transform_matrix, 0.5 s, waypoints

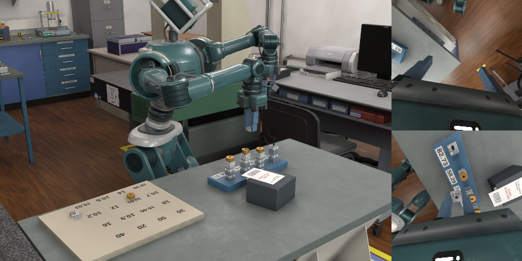R 425 -202 175, -1 0 -100, 83 -56 -1, 23. L 381 169 209, 0 0 -100, 0 100 0, 110. Base. Camera 879 -1665 678, -39 86 -32, 91 41 -1
right matrix: 0.565 0.825 -0.009 0.425 0.825 -0.565 0.000 -0.202 -0.006 -0.008 -1.000 0.175; gripper: 0.023
left matrix: -1.000 -0.002 0.000 0.381 -0.002 1.000 0.001 0.169 0.000 0.001 -1.000 0.209; gripper: 0.110
base: 0.000 0.000 0.000

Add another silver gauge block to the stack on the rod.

right matrix: 0.414 0.910 -0.004 0.490 0.910 -0.414 0.000 -0.130 -0.002 -0.003 -1.000 0.182; gripper: 0.020
left matrix: -1.000 -0.002 0.000 0.381 -0.002 1.000 0.000 0.169 0.000 0.000 -1.000 0.210
